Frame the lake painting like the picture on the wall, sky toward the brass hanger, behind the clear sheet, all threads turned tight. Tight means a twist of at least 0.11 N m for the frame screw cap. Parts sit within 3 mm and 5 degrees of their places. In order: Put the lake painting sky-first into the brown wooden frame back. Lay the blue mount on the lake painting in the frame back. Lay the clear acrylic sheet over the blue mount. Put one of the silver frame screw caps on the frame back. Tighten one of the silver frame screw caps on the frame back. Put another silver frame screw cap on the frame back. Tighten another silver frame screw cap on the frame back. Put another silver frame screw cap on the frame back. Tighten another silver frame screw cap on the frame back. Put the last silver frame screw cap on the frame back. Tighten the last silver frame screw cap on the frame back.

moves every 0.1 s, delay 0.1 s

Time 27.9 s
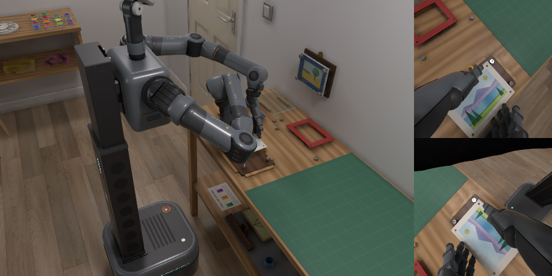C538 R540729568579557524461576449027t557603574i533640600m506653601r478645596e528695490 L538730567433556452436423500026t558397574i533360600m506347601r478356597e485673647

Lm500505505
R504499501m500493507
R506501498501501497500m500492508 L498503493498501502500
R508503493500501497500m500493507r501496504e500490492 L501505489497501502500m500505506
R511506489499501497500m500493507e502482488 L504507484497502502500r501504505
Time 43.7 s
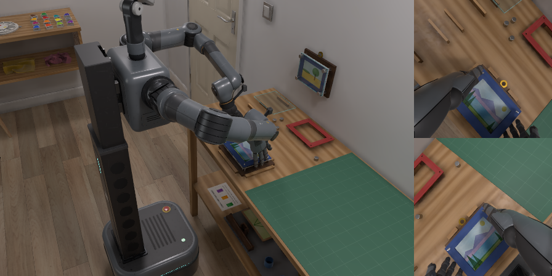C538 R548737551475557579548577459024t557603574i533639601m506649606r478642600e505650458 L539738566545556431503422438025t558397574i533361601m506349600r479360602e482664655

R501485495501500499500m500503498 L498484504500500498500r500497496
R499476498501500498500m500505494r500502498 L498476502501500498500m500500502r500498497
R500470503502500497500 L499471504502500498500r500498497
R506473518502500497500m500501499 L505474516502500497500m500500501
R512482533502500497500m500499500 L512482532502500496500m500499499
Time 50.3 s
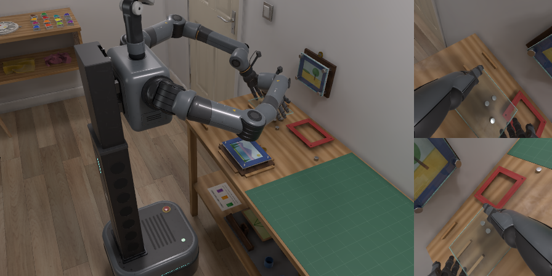C538 R577727620491552585564568465027t558603574i533640600m506654601r478644597e537685504 L571729629560552439488431429027t558397574i533360600m506347601r478356597e463661675

R478499452r501495505 L482499442m500505506
R478499452m500495506 L482499442m500505505
R478499452 L482499442m500505505
R478500452m500494507 L482499442m500506506
R478500453m500493507 L483499442
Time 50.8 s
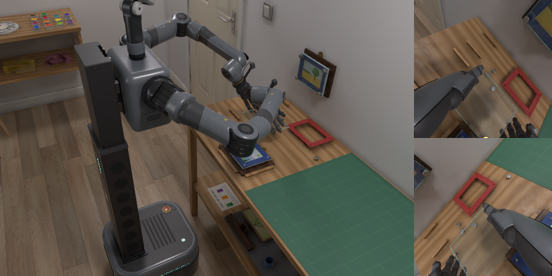C538 R567727592491552585564568465027t558603574i533640600m506654601r478644597e526678477 L561729602559553439488431428027t558397574i533360600m506346601r478355597e470658669

R479501454m500494506r501496505 L483501444m500507507e520500477
R479502456 L484501446e520502475
R481502462m500494506 L486502452r501505505e517503477
R485502469m500493507 L488502459
R488502478r501496505 L491502468
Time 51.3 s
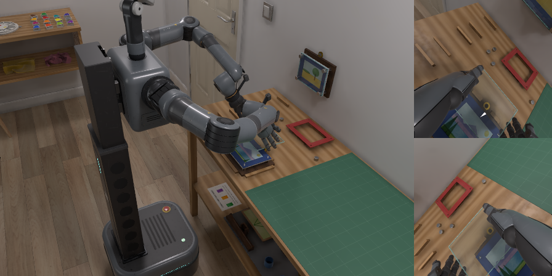C538 R558729566491552585564568465027t558603574i533640600m506654600r478645596e510658460 L551730576559553439488431428027t558397574i533360600m506347601r478355597e480658657

R490502485m500492507 L494501475m500507507
R493501494r501496504 L497500484
Rm500492508r501496504 Lm500507508
Rm500495506
Rr501495505 L501499496
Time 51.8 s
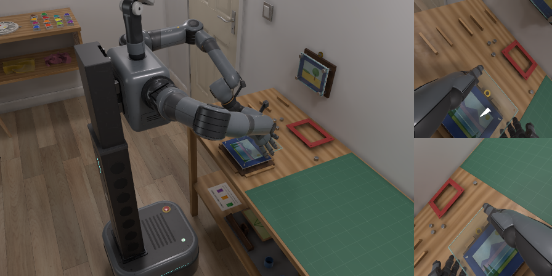C538 R555730557490552585564568465027t558603574i533640600m506653600r478644597e503647458 L548731567559553440488432428027t558397574i533360600m506347601r478356597e484659651

Rm500494507
Rm500492509
hold
R494500504m500491509r501495506 L499500495
R488502501 L493502493m500508508
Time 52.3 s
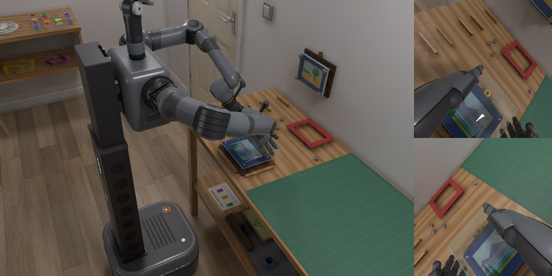C538 R555730557490552585564568466027t558603574i533640600m506654600r478644597e503647458 L548731567559553439488431428027t558397574i533360600m506347601r478356597e484659651

R482505498m500492509 L485504490
R476507495503499500500m500491509r501496504 L479506487r501505505
R475508494 L478508486
R479510496m500492508 L482509488498500498500r501505505
R484509499m500493508 L488508490r500503504
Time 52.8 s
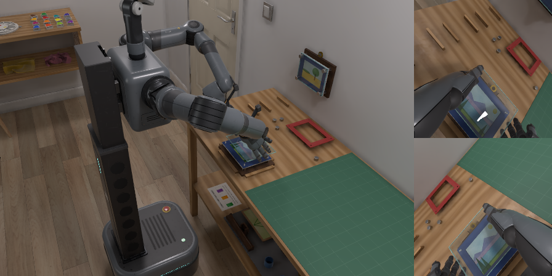C538 R547732553490552585565568466026t558603574i533640600m506652602r478642599e500640459 L539734563559553439488431428026t558397574i533360600m506347602r478357598e484660650

R491505502 L495504493497501499500
Rm500493507
Rm500494507r500498503
hold
Rm500494506r500499502 Lm500506507
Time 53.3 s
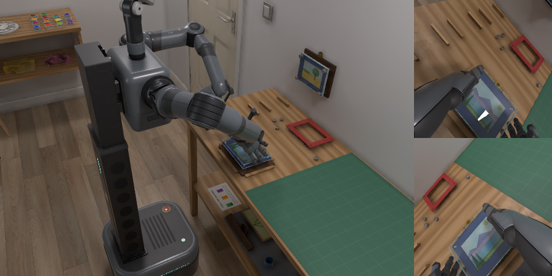C538 R543735551490552585565568466026t558603574i533640600m506652602r478643598e499638459 L536736562560553439488431428026t558397574i533360600m506348602r478356598e485661649

Rm500489510r500498502
Rm500493506 Lr500503503
Ri500499500m500495505r500499500 Lm500506506
Rr500499501 Lm500506506
Rm500496503r500499500 Li500497496
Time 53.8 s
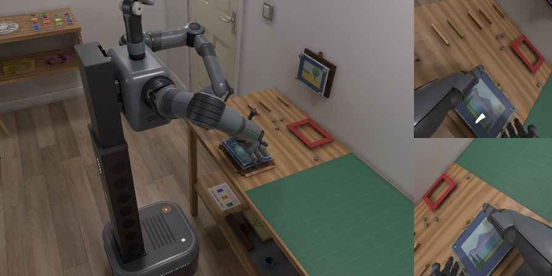C538 R544735551490552585565568466026t558603574i533640601m506651604r478643599e499638459 L536736562560553440488431428027t558397574i533360600m506347601r478356597e485661649

Ri501505494m500496503r500501499 Lm500507507
R496501506m500496502
R496503505 L501501496m500507508
R497504504m500495503 L502503496499502499500m500507507
R498505503 L502504496
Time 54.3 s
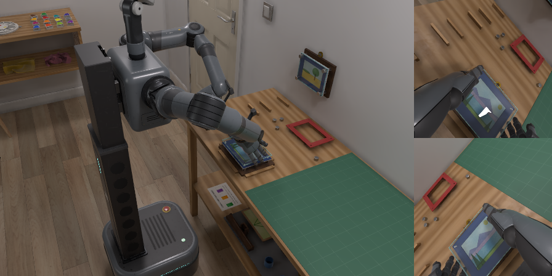C538 R543735552490551585565568466027t558603574i533640600m506653601r478645596e499639459 L536736562560552439488431429026t558397574i533360600m506347602r478356597e485662648

R498505503m500495504 L502503496498501499500
R497504504m500494505 L501503497
R496503505 L500502498m500506506
R496502506r500497503 L500502499
R497502506m500496505 Lr500502503
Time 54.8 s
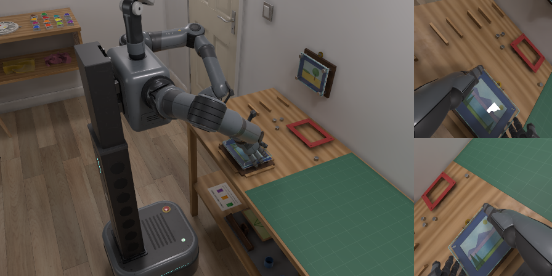C538 R543737551490552585565568466026t558603574i533640600m506652600r478646595e500640459 L536738562559553439487432428026t558397574i533360600m506349603r478356597e485662648

R498502505m500495506r501497504 L501501497
R498502504m500496506 L502501496m500504505
R498503503m500495507 L502502495r500501502
R498503503m500494507r501496505
R497503504m500493507 L501502497
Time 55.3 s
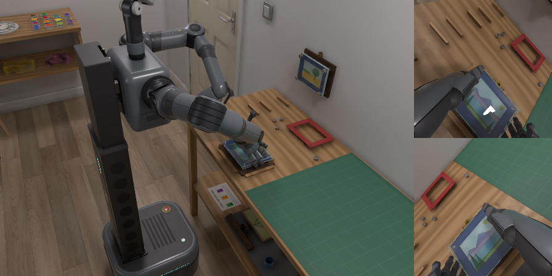C538 R543737551490552585565568466027t558603574i533640600m506653600r478645596e500641459 L536738561559553439487432428027t558397574i533360600m506347602r478355597e485662648

R497503505m500493507 L501502498m500505505
Rm500493508 Lr501503504
Rm500494507 Lr500502502
Rm500493508 Lr500503503
Rm500495506r500498502 Lr500502501
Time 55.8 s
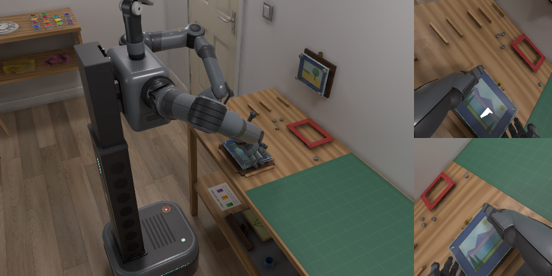C538 R543738551491552585566567466026t558603574i533640600m506652602r478644597e500641459 L536739561559553440487432428026t558397574i533360600m506348602r478356597e486663648

R497503505i500499500 L501502499r500502501
R499504502m500496505 L499503502i500500499m500504504r500503502
R500504499r500497503 L498503504
R501502496i501505494 L497501506i500500499
R501499495r500499500 L496498508i501496495m500502503r500499500
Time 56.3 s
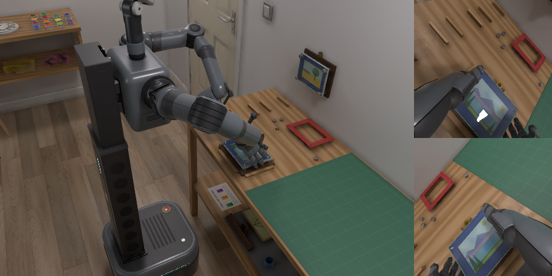C538 R544738550490551585565568467024t558603574i533637604m506651604r478643598e500641459 L536739562559552439487431428025t558397574i533362602m506349604r478358598e485663649

R502495495m500497503r500502498 L496494508m500499500r500498499
R503488495m500501498 L497488507m500497497
R504482494500500500500m500503496r500502498 L497481507m500497496r500499499
R503478494m500505494 L498477511
R502477496 L499477521e486480518
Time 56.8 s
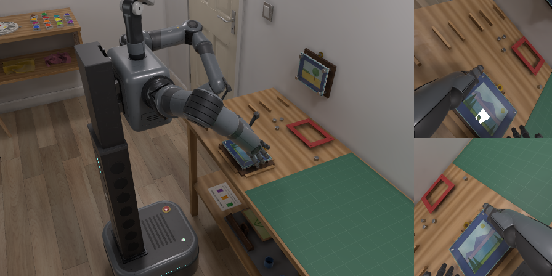C538 R545734547489551586565569467025t558603574i533640600m506649605r478644597e496635459 L534735566559551438486430429026t558397574i533361601m506349603r478356598e482660654

R501480498 L500479530499501500500m500499499
R500484500 L501482537
R500488501 L502485538500501500500
R500490501 L502488533
R500492500500500501500 L501490526500501500500
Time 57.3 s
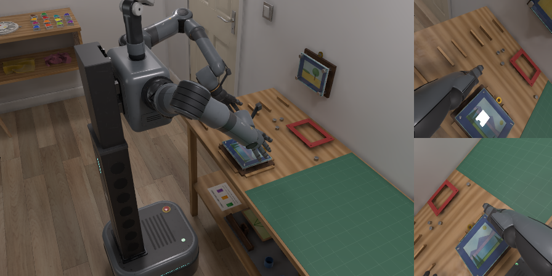C538 R546724545489551585565569467027t558603574i533640600m506653602r478644597e488630460 L534724582559551437486430430026t558397574i533361601m506347601r478356597e470651667

R500494499 L501492521
R500496500 L501495514
L500498506
L500500501
hold
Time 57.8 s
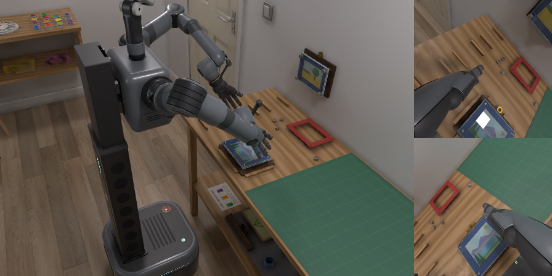C538 R546721546489551585564569467027t558603574i533640600m506653602r478644597e486628460 L534720592558551436485430430026t558397574i533361601m506347601r478356597e462648674

hold
Rt503499501i500502498
Rt518484509i499495505m500495505r501494507
Rt522456528i498484514m500484514r504461522
Rt503427543i497473520m500468520r508415510
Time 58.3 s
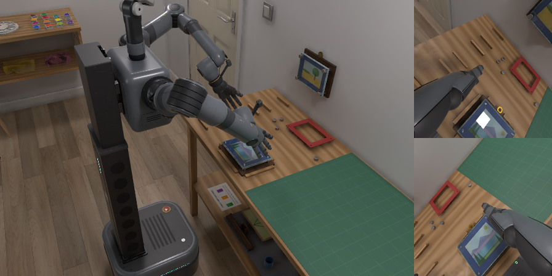C538 R546721546489551585564569467029t563600576i533640600m506652602r478643598e486628460 L535720592558551437485430430026t558397574i533361601m506347601r478356597e462648674

Rt462410542i497472518m500466517r508406468
Rt440422523m500471509r505438449
Rt451452506m500484503
Rt474477497r500498485
Rt490492497r500500495
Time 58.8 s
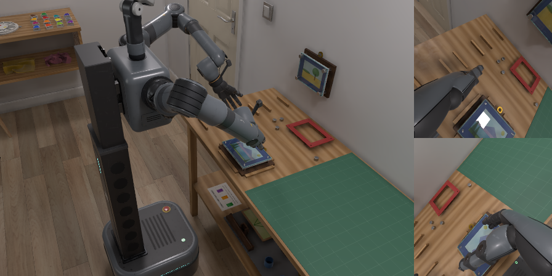C538 R546721546489551585564569467096t527495624i529607623m506609624r487541571e486628460 L535720592558551437485430430026t558397574i533361601m506347601r478356597e462648674

Rt496497499r500500498
hold
B500500506
B501500520
L500500501 B501500540
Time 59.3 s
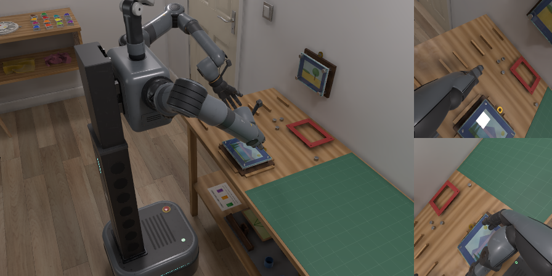C538 R546721546489551585564569467096t517487622i529607623m506607624r487541567e487628460 L535720592558551437485430430026t558397574i533361601m506347601r478356597e462648674

R500500502 L500500503 B501500556
R500499503 L499500503500500499500 B502500564
R499499502 L498500502 B502500566
B502500562
B501500553
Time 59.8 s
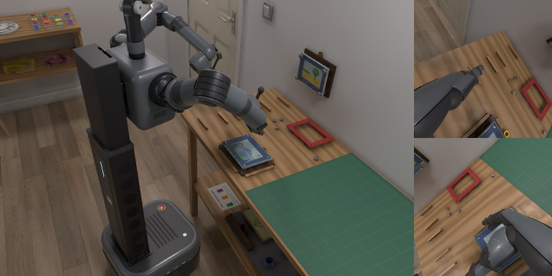C538 R547721571472551582569569480096t517487622i529607623m506607624r487541567e506628475 L526720614570550449499430428026t558397574i533361601m506347601r478356597e439648680

R500500499 B501500538
L501500499 B501500521
L501500498
R501500498
hold
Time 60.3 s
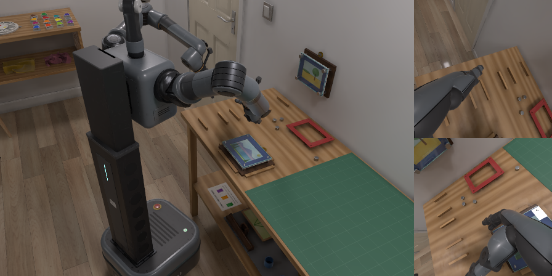C538 R545721587462551577571569489096t517487622i529607623m506607624r487541567e516628486 L519720627576550459508430429026t558397574i533361601m506347601r478356597e424648681

hold
hold
hold
hold
hold
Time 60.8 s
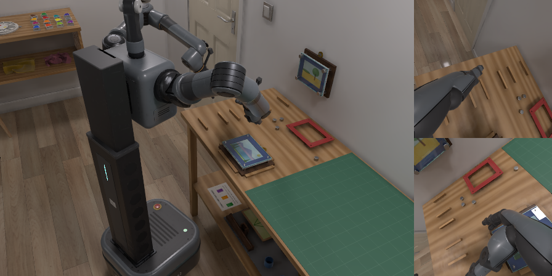C538 R545721586463551578571569489096t517487622i529607623m506607624r487541567e515628485 L519720626576551458507430429026t558397574i533361601m506347601r478356597e425648681

R502501501499498498500t500504501i499493501m500496500 L503497507500502500500
R505502503498496496500t500509502i499487502m500491501 L507495516500504500500
R507503505498493495500t500514501i499485501m500487500 L511493525500507500500
R509503506497491493500t500512501i499488500m500488500 L514492531500509500500
R510504507496489491500i499489500m500489500 L517489538501510499500
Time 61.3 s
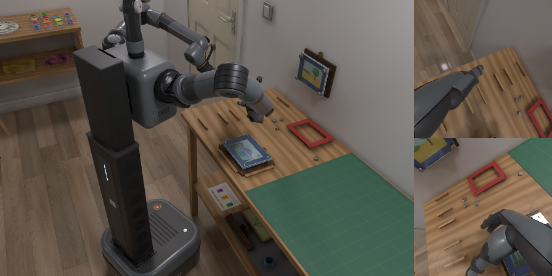C538 R547722587460555573576564493082t517496623i528592625m506597625r487541567e518630486 L523718634572551453502430428026t558397574i533361601m506347601r478356597e421648682

R512505508495488490500i499489500m500488500 L520487543501511499500
R513506508495487489500t500503498i499490500m500488500 L521486545500513499500
R514506509495487489500t499508499i500496500m500489500 L521487545500513499500
R514506509495487489500t500511500i500497500m500495500 L518488540501511499500
R514506509495487489500t500501500m500499500 L515490533501510499500
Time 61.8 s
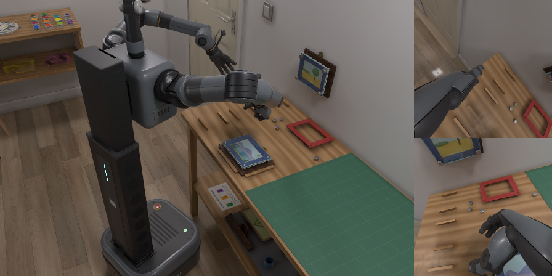C538 R554725591457569558587548507055t517508624i526579625m506579625r487541567e526636488 L534711656561550439486431429026t558397574i533360601m506347601r478356597e415653684

R513506508495486488500t500508500i500494499m500495499r500500499 L512492525500508499500
R513505508495487488500t500501500i500499500m500499500r500499500 L509494518500505499500
R513505509494487488500t500504500 L504497509
R513506509494486489500t500507499i500498500m500497500
R513506509495486489500t500503500i500501500m500501500
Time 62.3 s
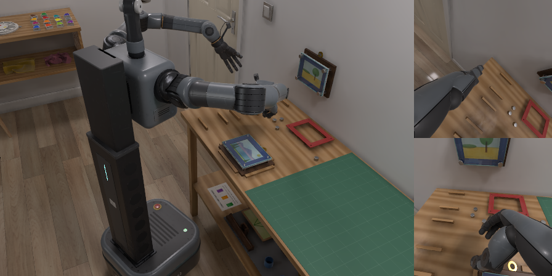C538 R561729595461583539592530526047t517514624i526577625m506577624r487540567e533648490 L539708666555549433478431431026t558397574i533360601m506347601r478356597e417659684

R512506509495487488500t500501500m500501500r500501500 L500500500
R512506509495487488500
R512506509495486489500
R512507509495486489500
R512506509495487488500
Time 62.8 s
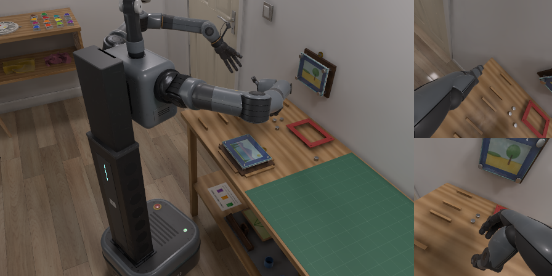C538 R569733599472594522587515547045t517516624i526577625m506578624r487541567e539658494 L539708666556549433478431431026t558397574i533360601m506347601r478356597e417659684

R512506508495487488500
R512506508495487489500
R512507508495486489500
R512508509495486488500
R514514510495488489500 L500500500500501500500
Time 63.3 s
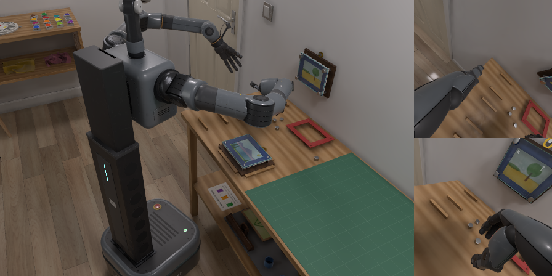C538 R576737603490599507574503567045t517516624i526577625m506578624r487541567e543665499 L539708666556549433478431431026t558397574i533360601m506347601r478356597e417659684

R517521511496489491500
R517526510498493494500 L500500500
R515528508499497497500
R512524506
R508518504
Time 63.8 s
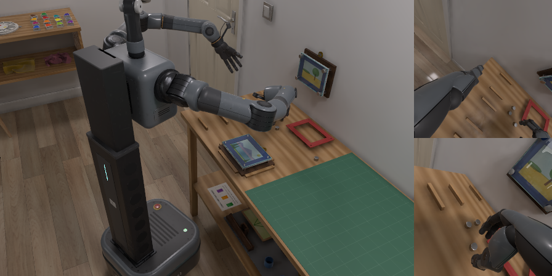C538 R585749608500600500564499577045t517516624i526577625m506578624r487541567e546675507 L539708666555549433477431431026t558397574i533360601m506347601r478356597e417659684

R504509502
hold
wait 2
R500500500
R500501500t500503500i500497500m500497500
R499504501t500505500i500495500m500495500
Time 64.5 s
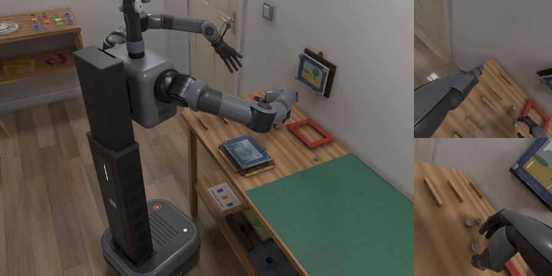C538 R587753609501600501564499577045t517516624i526577625m506578624r487541567e546678509 L539708666555549433477431431026t558397574i533360601m506347601r478356597e417659684

R498508501
R499511501t500504500i500495500m500495500
R500512500t500504500i500495500m500495500
R500510500t500504500i500495500m500495500
R500506500t500504500i500495500m500495500
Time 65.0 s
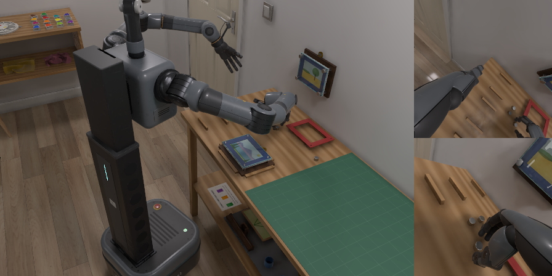C538 R587757610501600501564499577032t517522624i526570625m506571624r487541567e546681510 L539708666555549433477431431026t558397574i533360601m506347601r478356597e417659684

R500503500t500504500i500495500m500495500
Rt500504500i500495500m500495500
Rt500504500i500495500m500495500
R500500500t500504500i500495500m500495500
Rt500505500i499495500m500495500
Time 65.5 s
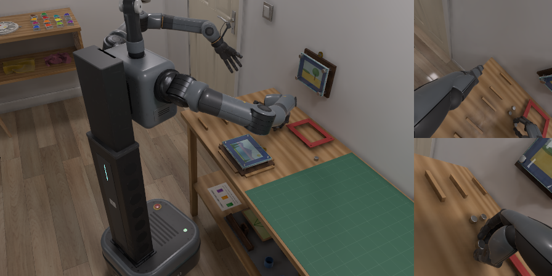C538 R587759610501600501564499576019t517527624i525563625m506563625r487541567e546682510 L539708666555549433477431431026t558397574i533360601m506347601r478356597e417659684

Rt500505500i499494500m500495500
Rt500501500i500499500m500499500
Rt500507498i500497499m500498499r500500499
Rt501514495i500494497m500496497r500500497
Rt502517494i499492496m500493496
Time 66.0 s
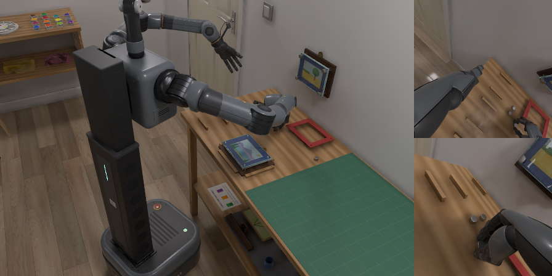C538 R587759610501600501564499576014t517529624i525560625m506559625r487541567e546682510 L538708666555549433477431431026t558397574i533360601m506347601r478356597e417659684

Rt502516495i499492497r500500497
Ri499491497m500492497r500500497
R499499500r500500497
R498493497r500500497
R498486494
